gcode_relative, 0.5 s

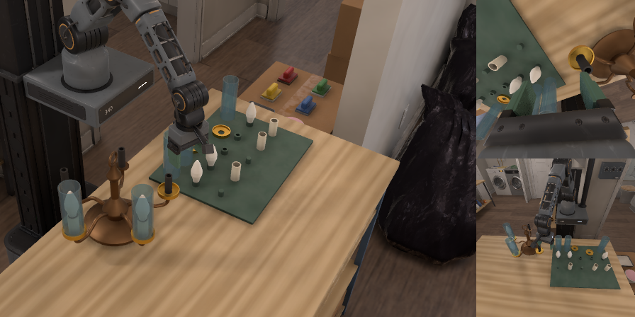R 529 -151 188, 0 -1 -100, -31 -95 0, 77. Base. Camera 1191 -1239 1259, -33 69 -64, 87 49 9

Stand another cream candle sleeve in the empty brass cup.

G91 G1 X39.3 Y101.5 Z-21.6 A0.1 B-0.2 C12.4 S77.2
